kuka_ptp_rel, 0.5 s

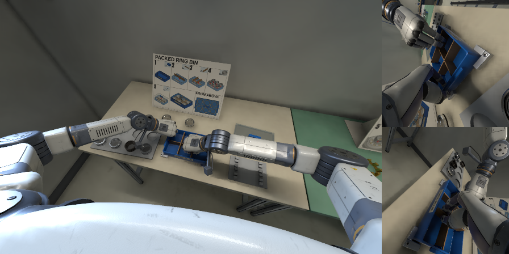R joints 54 26 -91 105 40 -45 -1, 428 52 41, 24 -2 -97, 10 99 0, 0, tips 15 40 124, 23 53 125, 7 53 125, -10 41 57, -21 40 52. L joints 43 53 -73 96 87 -30 -81, 524 174 27, 50 -5 -87, 11 99 0, 0, tips 11 -35 125, 18 -46 122, 6 -45 63, -10 -43 56, -22 -42 51. Torso joints 830. Base. Head 9 54. Camera 121 10 671, 58 9 -81, 16 -99 0

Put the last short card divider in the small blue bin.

R: PTP_REL {A1 -1.14, A2 -0.12, A3 -0.29, A4 -1.02, A5 -1.65, A6 1.11, A7 -0.10}
R: SET_ring({ring_x -1.0, ring_y 0.7, ring_z -0.4})
R: SET_little({little_x -0.3, little_y 0.8, little_z -0.9})
L: GRIP(0.3)
L: SET_thumb({thumb_x -1.0, thumb_y 0.4, thumb_z 0.1})
L: SET_index({index_x 0.1, index_y 1.3, index_z -1.2})
